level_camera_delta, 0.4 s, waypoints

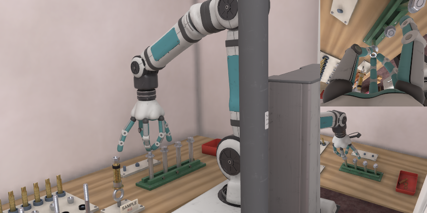R -54 384 1247, 0 100 0, 49 0 -87, 16, tips 0 -16 146, 89 -29 145, 9 12 146, -10 13 147, -89 -29 145. Camera 1337, -1 20 98, 100 5 0

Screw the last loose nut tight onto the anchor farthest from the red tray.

R500503499500500500485t500508496i500500500m496495497r505492495l500500500
